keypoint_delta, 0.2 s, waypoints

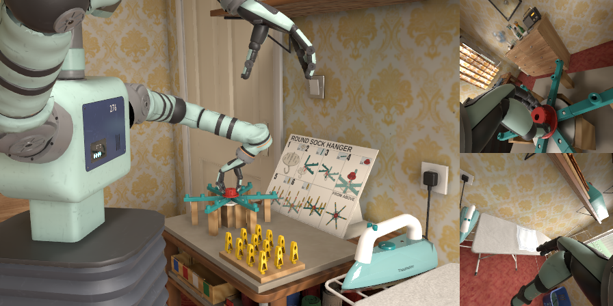R 73 29 759, 0 100 0, 98 0 -20, 81, tips 13 -10 103, 18 89 104, 3 90 105. L -12 435 1505, 0 100 -1, 99 0 -11, 27, tips 12 -17 104, 17 -56 105, 3 -58 106. Base. Camera 567, -1 20 98, 100 3 0

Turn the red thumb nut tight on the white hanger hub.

R500500500501501501501501501 L502501500479500489518500512t500485496i500512496m501509497 B500500500
